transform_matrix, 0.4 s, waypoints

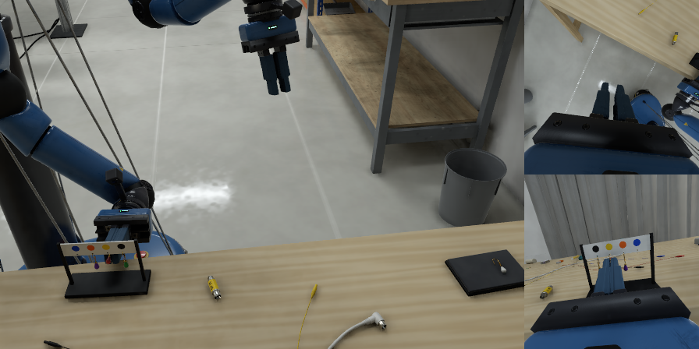R 339 -397 56, 22 -94 24, -97 -23 2, 1. L 574 -98 233, 24 -27 -94, -83 -55 -5, 13. Base. Camera 696 -939 644, -15 80 -59, 98 17 -1
right matrix: -0.033 -0.974 0.225 0.339 0.237 -0.226 -0.945 -0.397 0.971 0.022 0.239 0.056; gripper: 0.001
left matrix: 0.499 -0.834 0.235 0.574 -0.793 -0.549 -0.265 -0.098 0.350 -0.054 -0.935 0.233; gripper: 0.013
base: 0.000 0.000 0.000

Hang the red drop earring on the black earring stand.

right matrix: -0.036 -0.972 0.233 0.340 0.235 -0.235 -0.943 -0.401 0.971 0.021 0.237 0.056; gripper: 0.000
left matrix: 0.494 -0.839 0.229 0.574 -0.797 -0.542 -0.268 -0.098 0.349 -0.050 -0.936 0.233
